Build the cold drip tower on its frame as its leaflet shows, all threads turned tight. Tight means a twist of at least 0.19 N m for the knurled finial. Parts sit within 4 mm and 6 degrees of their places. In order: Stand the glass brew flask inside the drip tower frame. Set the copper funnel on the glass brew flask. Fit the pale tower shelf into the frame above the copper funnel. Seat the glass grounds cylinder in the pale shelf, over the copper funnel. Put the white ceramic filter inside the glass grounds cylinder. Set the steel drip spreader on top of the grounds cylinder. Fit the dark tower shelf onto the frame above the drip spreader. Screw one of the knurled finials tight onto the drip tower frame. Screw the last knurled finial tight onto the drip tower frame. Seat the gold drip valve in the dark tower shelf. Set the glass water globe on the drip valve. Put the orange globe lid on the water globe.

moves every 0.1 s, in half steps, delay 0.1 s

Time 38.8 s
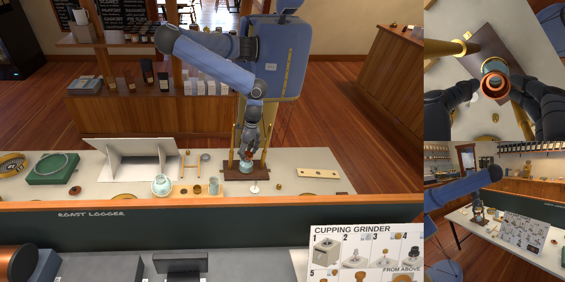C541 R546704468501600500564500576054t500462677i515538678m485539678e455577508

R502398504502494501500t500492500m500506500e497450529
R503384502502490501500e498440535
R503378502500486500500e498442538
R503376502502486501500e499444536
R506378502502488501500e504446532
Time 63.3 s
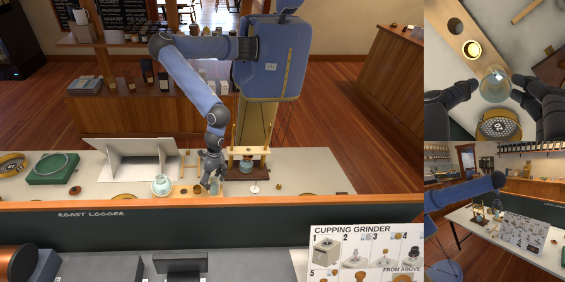C541 R502712426500600500564500577056t500460677i515539678m485539678e446586512

Rt500505500i500496500m500496500
Rt500505500i500496500m500496500
Rt500499500i500500501m500501500
Rt500507498i500495499m500495499
Rt500515496i500490498m500489498
Rt500521494i500485496m500484497
R500492503
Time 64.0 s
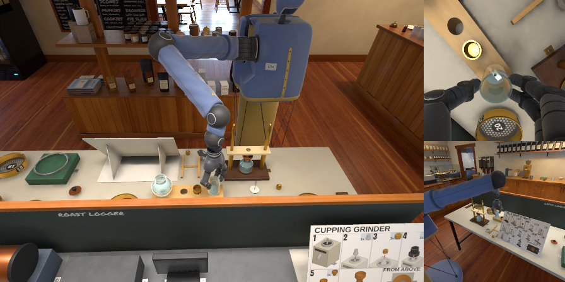C541 R502712426500600500564500577047t500466676i515535678m485536678e446586512

R502476504t500520494i500484496m500484496
R503456502
R503438502
R505424506
R514406515e505460513
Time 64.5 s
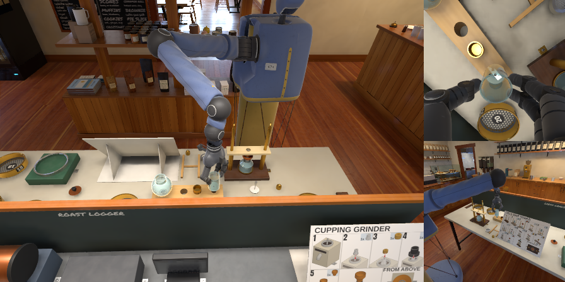C541 R503701426500600500564500577046t500466676i515535678m485535678e446583514

R526392523e509450516
R541388536
R552394548502500501500
R557402555
R561406555e512454514
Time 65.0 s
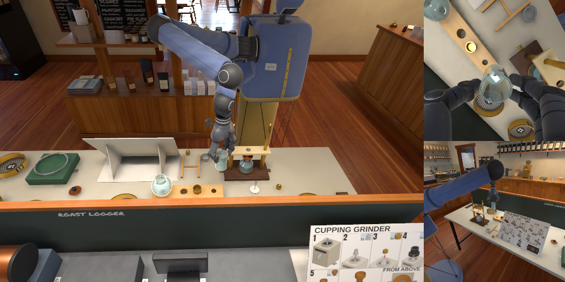C541 R512674435500600499564501577046t500466676i515535678m485535678e446570520

R563406556e517450514
R562404558e517454514
R562406558e520448517
R562408558e526438518
R567412561e530436521
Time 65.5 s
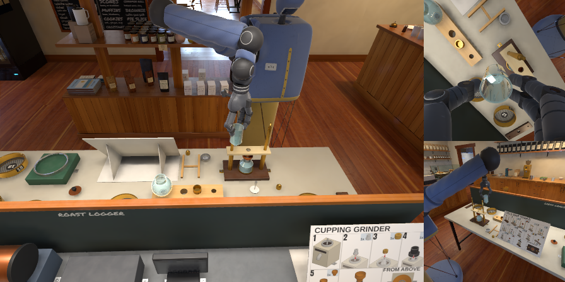C541 R528648450500600499564501577046t500466676i515535678m485535678e449556525

R572428565e531440519
R570478564e531444519
R562534558e531454515
R541582539e516494491
R519608518e496536468
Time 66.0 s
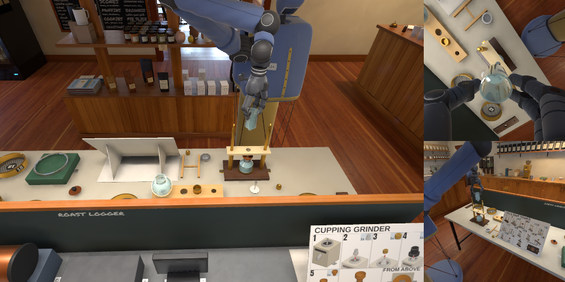C541 R545643466499600499564501577046t500466676i515535678m485535678e458539531

R505614506501500498500e487556459
R502606504e486558461
R502576504e483558469
R503544507e483544479
R504520505
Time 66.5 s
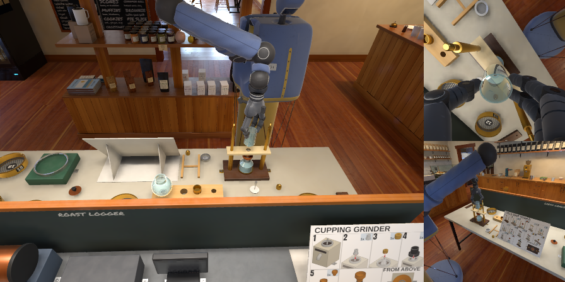C541 R546670467499600500564500577046t500466676i515535678m485535678e458550522

R503508502
hold
hold
hold
hold
R502498504
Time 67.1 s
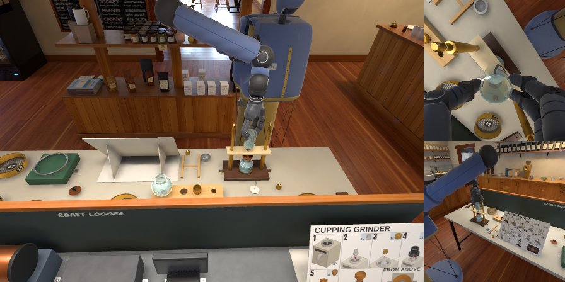C541 R546672467500600500564500577046t500466676i515535678m485535678e457553520

R505502503
R503506502
R503508502
R502508504
R500508503
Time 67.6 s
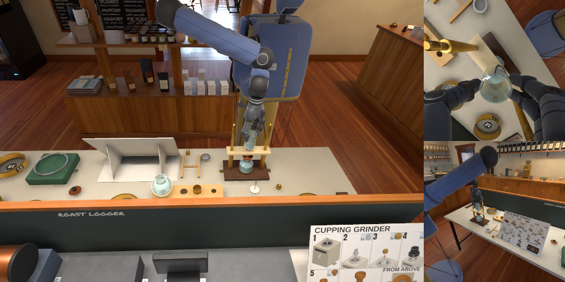C541 R546674467500600500564500577046t500466676i515535678m485535678e457554519

R502508501
R503508502
R503508502
R500506503
R500506503
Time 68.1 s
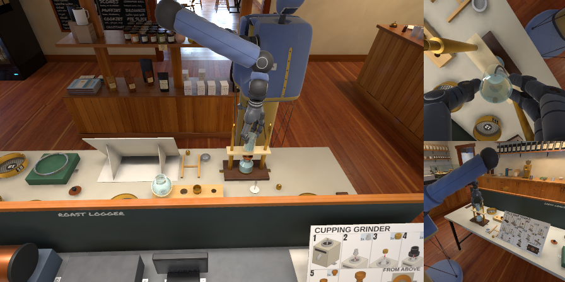C541 R546678467500600500564500577046t500466676i515535678m485535678e457556518

R502508504
R503508502
R502506501
R502506501
R503504502
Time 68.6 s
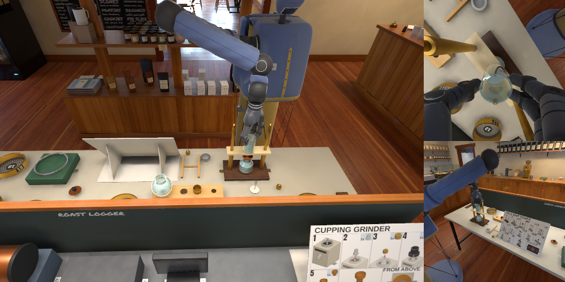C541 R546680467500600500564500577046t500466676i515535678m485535678e457557517

R503502502
hold
hold
R502496501
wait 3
R502498504t500516496i500487497m500486497
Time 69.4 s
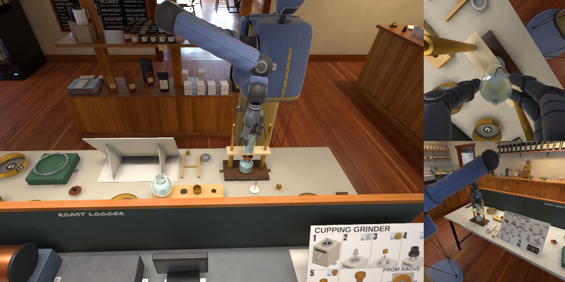C541 R546681467500600500564500577046t500466676i515535678m485535678e457558516

Rt500507498i500494499m500494499
Rt500499500i500501500m500501500
R503494502t500498500i500502500m500502500
R503468502500502500500t500498500i500503500m500503500
R503436502t500497500i500504500m500504500
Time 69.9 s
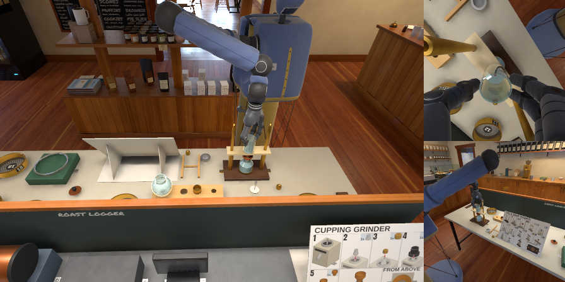C541 R546680467500600500564500577051t500463677i515536678m485537678e457558516

R502406504t500492500i500507500m500507500e497460532
R505388496i500505500m500505500e506450533
R512398469e524454514
R522428440502502501500e544468487
R530486416502504501500e555494456
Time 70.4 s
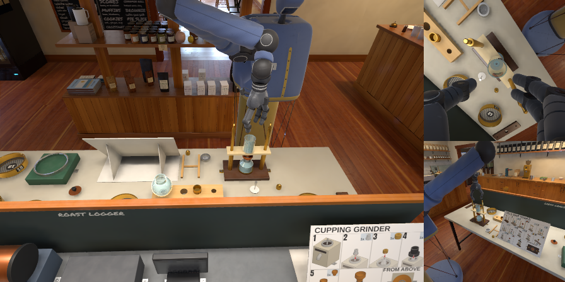C541 R548655463500600500565500576064t500456676i515542678m485543678e458547523

R532540405500504500500e556520434
R529574410499504502500e549538430
R523590426497504500500e541548434
R519602445e530558440
R514612463497502500500e519566445
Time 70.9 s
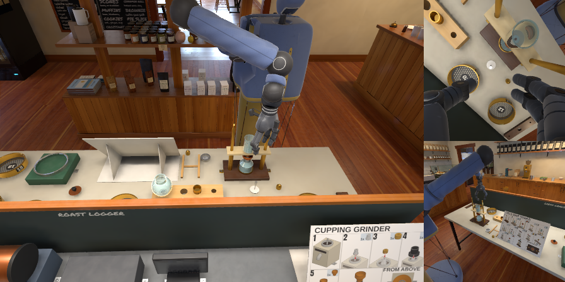C541 R555670439500600501568499573064t500456676i515542678m485543678e474551508

R507620480e509570452
R505622493e501570460
R502618501e500570466
R502608504
R502582504e490570476
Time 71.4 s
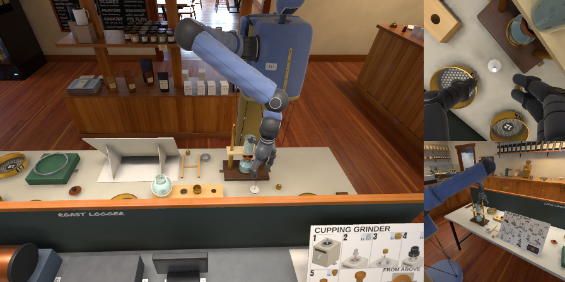C541 R556703434499600501568500573064t500456676i515542678m485543678e478568495

R502552504e483566483
R500524503e484544491
R500506503e492518497
hold
hold
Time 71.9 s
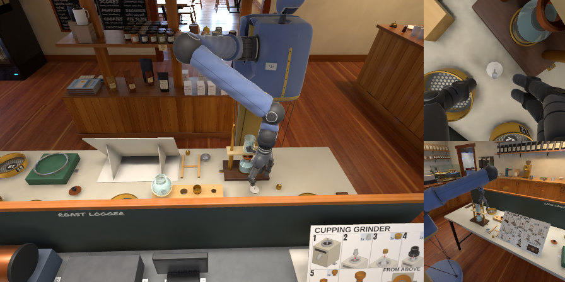C541 R556714435500600500568500573064t500456676i515542678m485543678e476580491

R502516501t500504500i500496500m500496500
R502536501500502500500t500512500i500488500m500488500
R500538503t500512500
R500530503t500512500i500488500m500488500
R502514501t500502500i500499500m500499500
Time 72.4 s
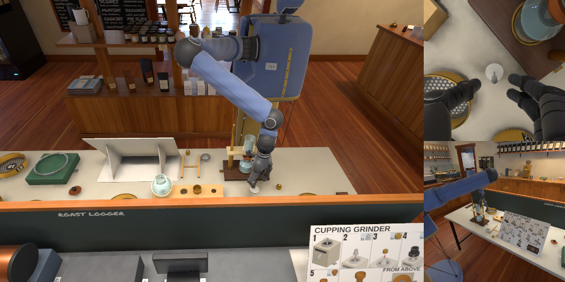C541 R556721435500600501569500572044t500466677i515532678m485533678e477584490

Rt500508498i500495499m500495499
Rt500504500i500496500m500496500
Rm500496500
Rm500497501
Rt500505498i500496499m500496499
Rt500501500i500499500m500499500
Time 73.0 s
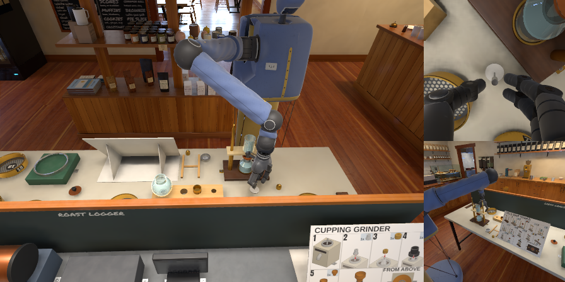C541 R556722435500600500569500572031t500473676i515526678m485527678e477585489

Rt500504500i500496500m500496500
Rt500502501i500497501m500497501
Rt500503501i500496501m500496501
Rt500504500i500496500m500496500
Rt500504500i500495500m500495500
Rt500505500i500495500m500494500
Rt500504500i500495500m500495500
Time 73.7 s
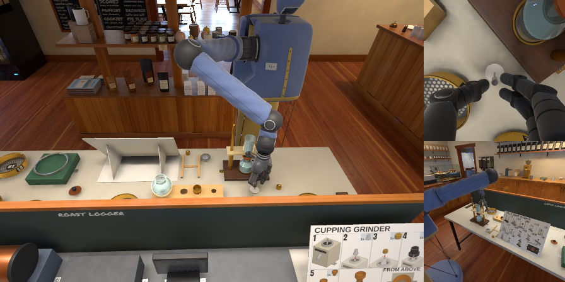C541 R556722435500600500569500572016t500480676i515519678m485519678e477585489

Rt500504500i500495500m500495500
Rt500505500i500495500m500494500
Ri500495500m500495500
Rt500502500i500498500m500494500
Rt500499500i500500499m500494500
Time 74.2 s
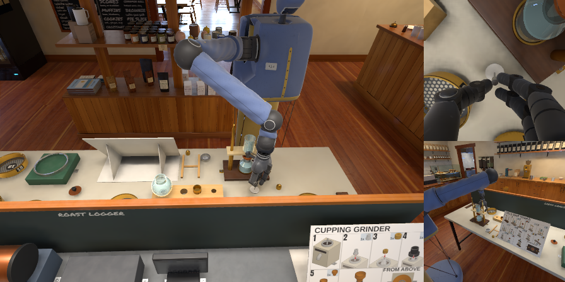C541 R556722435500600500569500572004t500485677i515513679m485512678e477585489

Rt500503499i500497499m500498499
Rt500507498i500494498m500498498
Rt500509496i500492497m500497497
R502488504
R502462504t500507497i500491497e497480508
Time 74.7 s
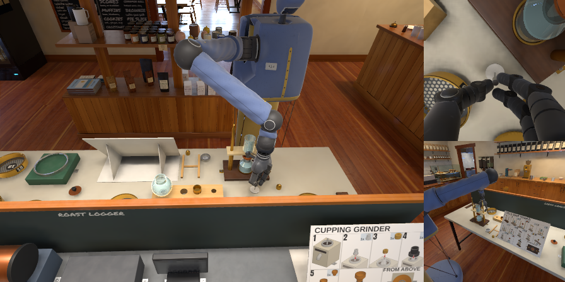C541 R556722435500600500569500572000t500488676i515513678m485506676e477585489

R502434501t500503499i500492498m500500501e494464515
R502408501t500501500i500494498m500502501e492454521
R502394504e493448524
R503386502t500503499i500494497e494444525
R502386501t500504498i500493497e497446525
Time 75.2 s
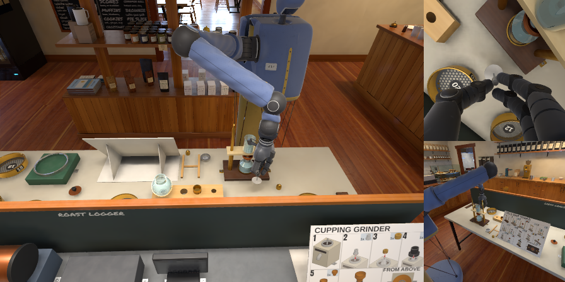C541 R556700435500600500569500572001t500487676i515513679m485507677e475574494

R502386501t500505498m500499500e502446526
R504388505t500506498e501446527
R501388513t500506498i500492497m500498499e499448529
R495392528502498501500t500507498i500491497m500498499e489450536
R489406554500496500500e476458544
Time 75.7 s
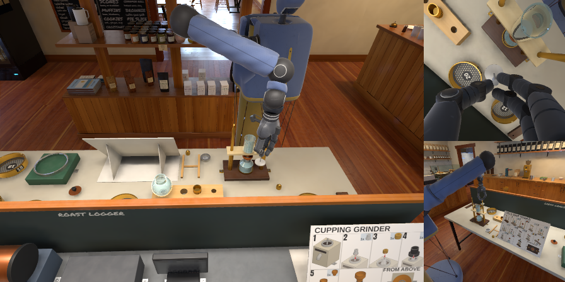C541 R556669436500600500569500573000t500488676i515513679m485506676e474558503

R484422575500496500500e462468551
R477444592502496501500e451480553
R477466599502494501500e454480556
R480486596502494501500e462472559
R483502576e467484543
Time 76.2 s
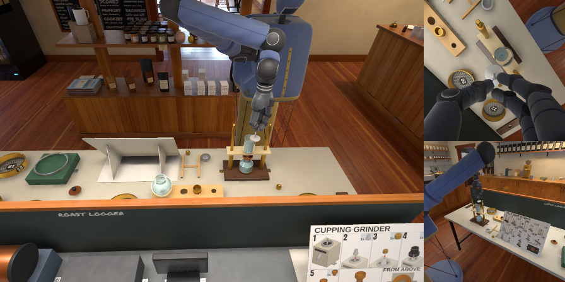C541 R550653459500600499565501576000t500488676i515514679m485505676e462548519

R492518543e480506515
R500526514503498500500
R502518504t500503499i500492497m500501501
R502506504t500501499i500493497m500503501
hold
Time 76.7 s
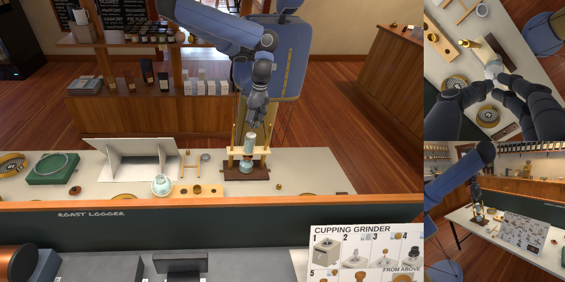C541 R548658466500600500564500577000t500488677i515514679m485505676e458547524

R502496504
Ri500494498
hold
R502500501
R502502501
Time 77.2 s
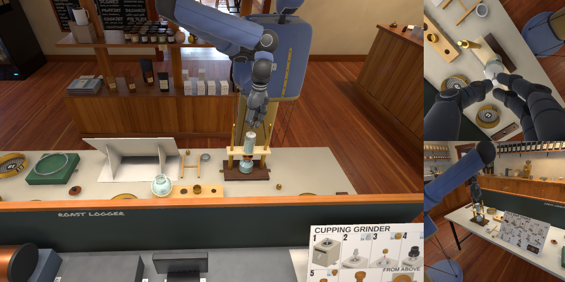C541 R548658467500600500564500577001t500487677i515513679m485508677e457548524

R500506503
R500508503
R502508501
R503506502
R503506502
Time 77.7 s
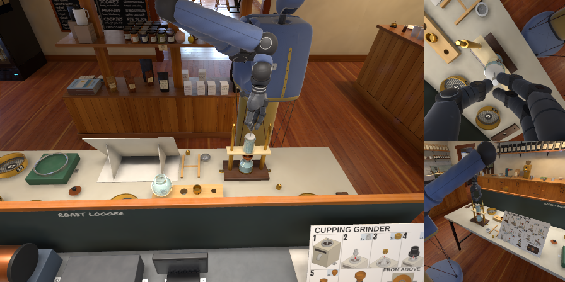C541 R548660466500600500564500577001t500487677i515513679m485508677e457549523

R502506504
R500508503
R502508501
R503506502
R502506504
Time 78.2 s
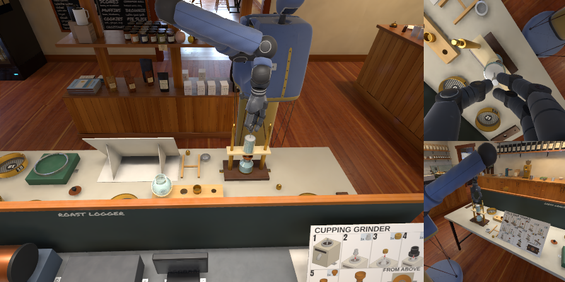C541 R548663466500600500564500577001t500486677i515513679m485508677e457550522

R502508504
R503508502
R502508501
R502508501e500502497
R502506504e500504497
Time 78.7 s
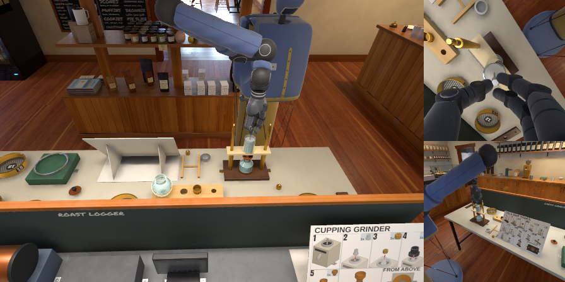C541 R547666466500600500564500577001t500486677i515513679m485508677e457552521

R502506504e500506497
R500508503e498510496
R502506501
R503508502
R502508504
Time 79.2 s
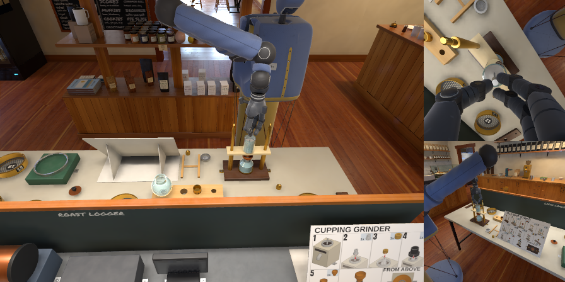C541 R548669466500600500564500577001t500486677i515513679m485508677e457552520

R502506504
R502506501
R502508501
R502508501
R502506504
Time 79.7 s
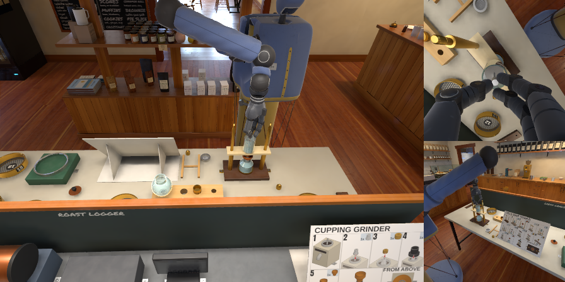C541 R547672466500600500564500577001t500486677i515513679m485508677e457554519

R502506504
R503506502
R503504502
R502502501
hold
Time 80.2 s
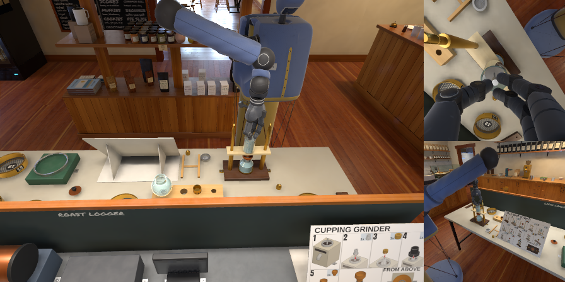C541 R548674467500600500564500577001t500486677i515513679m485508677e457555518

hold
R503496502499502502500i500496498
Rt500501499i500498499
Rt500499500i500501500
Rt500498500i500502500m500502500
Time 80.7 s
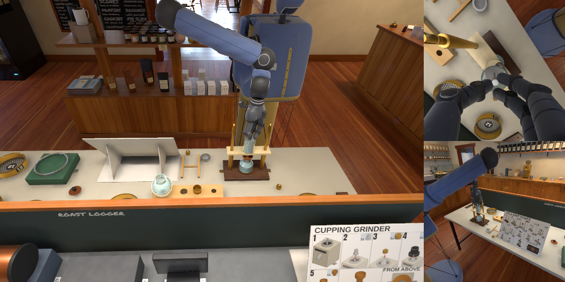C541 R548674466500600500565500576002t500486676i515513679m485508677e457555517

R500496503t500497500i500503500m500504500
R502490504500502500500t500496500i500504500m500505500
R502468504t500490500i500509500m500513501
R503440502500498500500t500483500i500516500m500520501e498476520
R502412504500492500500t500477500i500523499m500526501e500460532
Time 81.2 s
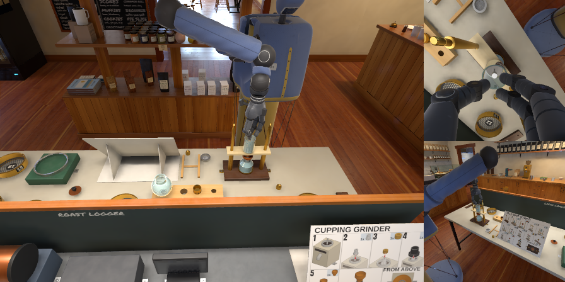C541 R547670467500600500565500576017t500479677i515520679m485516677e457554519

R501390506500486500500t500478500i500522500m500525501e501452540
R491384509502484501500e498454545
R476392513502484501500i500508500m500509500e487462550
R446428525500484500500e462486559
R416472539502482501500e439510567
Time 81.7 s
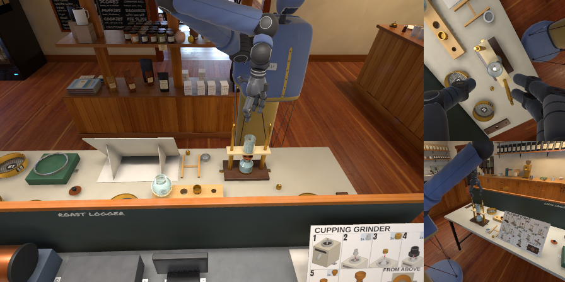C541 R543642469500600499554500584067t500454677i515544679m485544678e456542531

R407522542502482501500e437514569
R412556539500484503500e438530557
R420572537500484503500e434554542
R424578535500484503500e430570537
R424580535499484502500e432574538
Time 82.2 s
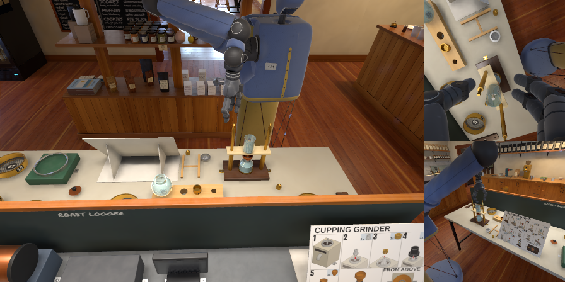C541 R519653479500600500540500592068t500454677i515545678m485544678e438549547

R429582536499484502500e436582536
R439582531499484502500e442590528
R447582527500484503500
R452588523500484503500
R458598522499484502500e461576524
